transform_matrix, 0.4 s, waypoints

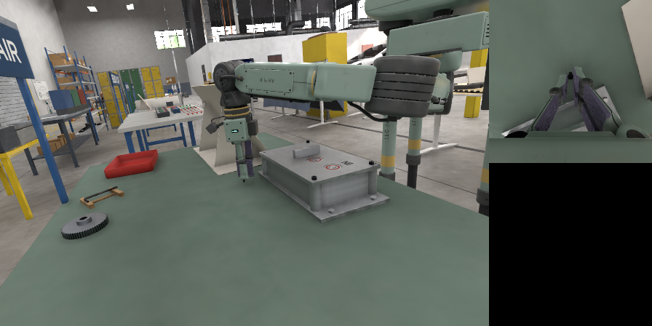R 641 -288 896, 0 0 -100, -80 -60 0, 9. Base. Camera 1068 248 1139, -60 -74 -30, -75 65 -12
matrix: 0.598 -0.802 -0.002 0.641 -0.802 -0.598 0.001 -0.288 -0.002 0.001 -1.000 0.896; gripper: 0.009
base: 0.000 0.000 0.000

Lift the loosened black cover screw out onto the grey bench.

matrix: 0.589 -0.808 -0.002 0.640 -0.808 -0.589 0.001 -0.288 -0.002 0.001 -1.000 0.892; gripper: 0.024
